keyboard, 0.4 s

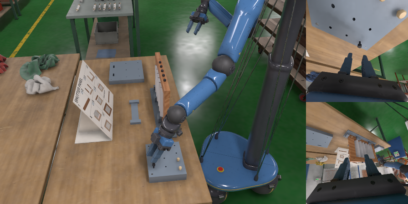R 232 640 1633, -45 68 -58, 79 0 -61, 45. L -20 871 800, -46 87 -21, 42 0 -91, 30. Base. Camera 982, -1 59 81, 100 2 0

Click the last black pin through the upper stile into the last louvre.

L> d1 f2 s2
